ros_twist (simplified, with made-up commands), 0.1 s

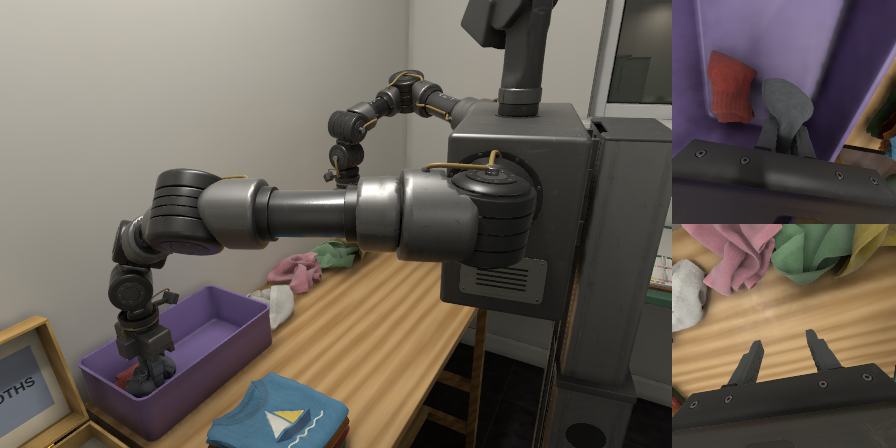R 473 -303 182, 0 0 -100, -25 -97 0, 60. L 653 302 78, 0 0 -100, -98 19 0, 17. Base. Camera 37 791 662, 37 -85 -37, -92 -38 -4

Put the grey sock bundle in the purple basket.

right_twist: {linear: {x: 0.000, y: 0.000, z: 0.000}, angular: {x: 0.00, y: 0.00, z: 0.00}}
right_gripper: {position: 0.060}
left_twist: {linear: {x: 0.001, y: -0.001, z: -0.071}, angular: {x: 0.00, y: 0.00, z: 0.00}}
left_gripper: {position: 0.015}
cmd_vel: {linear: {x: 0.000, y: 0.000}, angular: {z: 0.00}}
